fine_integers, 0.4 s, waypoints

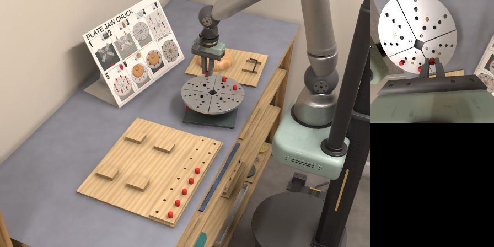R 435 69 145, 0 0 -100, 100 -2 0, 14. Base. Camera -141 1509 1205, 32 -69 -65, -91 -42 0
43513,6881,14544,-22428,-21979,-25,1354,0,0,0

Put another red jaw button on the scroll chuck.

44784,3828,12498,-22459,-22008,-1,0,1,13,0
